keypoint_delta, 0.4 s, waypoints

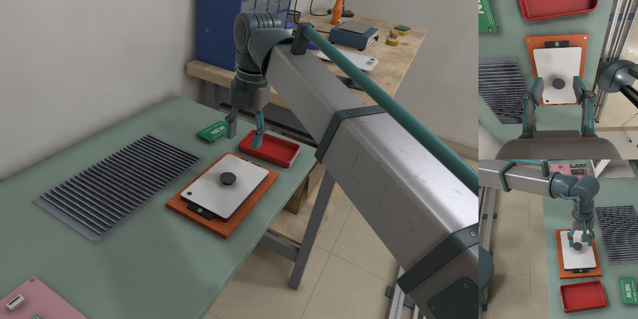R 51 389 624, 0 100 0, 86 0 -52, 54. Camera 509, 6 58 81, 99 -10 0

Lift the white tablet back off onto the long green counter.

R481510470
